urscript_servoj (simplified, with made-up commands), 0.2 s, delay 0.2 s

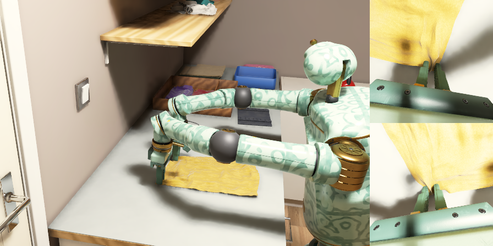R joints 100 19 -83 67 117 -111 84, 641 -122 14, 4 0 -100, 1 100 0, 14. L joints 111 5 -106 52 131 -95 73, 657 56 14, 5 0 -100, 2 100 0, 15. Torso joints 193. Base. Camera 359 1218 740, 17 -90 -39, -98 -20 3
right: servoj([1.7386, 0.3350, -1.4484, 1.1765, 2.0484, -1.9322, 1.4727])
right: rq_move(223)
left: servoj([1.9297, 0.0819, -1.8526, 0.9039, 2.2809, -1.6509, 1.2675])
left: rq_move(221)
set_torso([0.193])
set_base([0.000, 0.000, 0.0000])

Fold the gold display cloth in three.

right: servoj([1.7316, 0.3335, -1.4485, 1.1726, 2.0394, -1.9247, 1.4663])
right: rq_move(232)
left: servoj([1.9217, 0.0741, -1.8532, 0.8916, 2.2757, -1.6459, 1.2620])
left: rq_move(233)
